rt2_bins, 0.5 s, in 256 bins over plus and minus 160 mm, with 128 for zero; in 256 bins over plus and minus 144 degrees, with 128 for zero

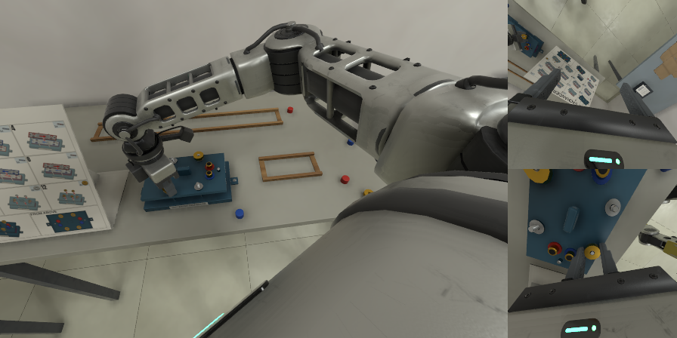R 452 -38 898, 0 0 -100, -99 -16 0, 27. L 411 368 1353, 0 0 -100, 0 100 0, 110. Base. Head -36 52. Camera 101 -44 1330, 50 -36 -79, -59 -81 0

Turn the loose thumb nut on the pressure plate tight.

0 128 129 128 128 128 126 255 128 128 128 128 128 128 0 128 128 128 128 128
